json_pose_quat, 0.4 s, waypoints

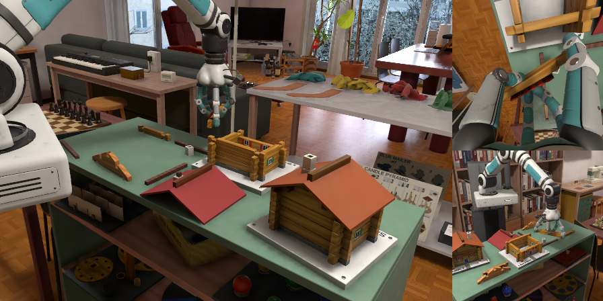R 642 275 121, 0 0 -100, -73 69 0, 21, tips 0 -21 146, 89 -29 145, 8 15 145, -9 15 145, -89 -29 145. Base. Camera 87 -694 470, 49 78 -39, 85 -52 3
{"arm": {"position": [0.642, 0.275, 0.121], "rotation": [0.001, -0.396, 0.918, 0.001], "gripper": 0.021, "thumb": [0.000, -0.021, 0.146], "index": [0.089, -0.029, 0.145], "middle": [0.008, 0.015, 0.145], "ring": [-0.009, 0.015, 0.145], "little": [-0.089, -0.029, 0.145]}, "base": [0.000, 0.000, 0.000]}

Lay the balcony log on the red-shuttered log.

{"arm": {"position": [0.651, 0.253, 0.122], "rotation": [0.002, -0.251, 0.968, -0.001], "gripper": 0.006, "thumb": [0.000, 0.001, 0.133], "middle": [0.010, -0.002, 0.138], "ring": [-0.012, -0.001, 0.139]}}
